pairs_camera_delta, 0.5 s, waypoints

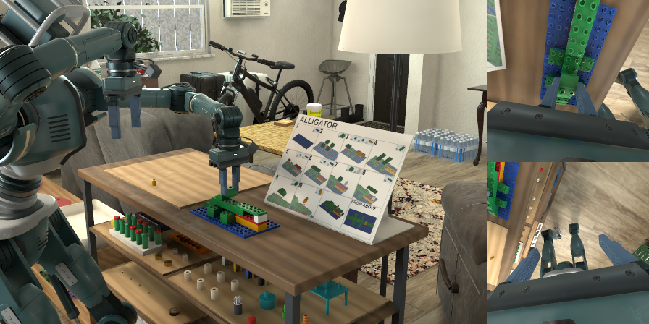R -271 -80 1268, 1 96 27, -18 27 -95, 110. L -39 77 1572, 1 96 27, -78 18 -60, 30. Base. Camera 590, -1 -96 -27

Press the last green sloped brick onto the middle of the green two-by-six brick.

L: position x=-1 y=+16 z=+6 rotation rx=+0.0 ry=+0.0 rz=-0.1 grip=-30 | base forward=+0 left=+0 turn_left=+0.0
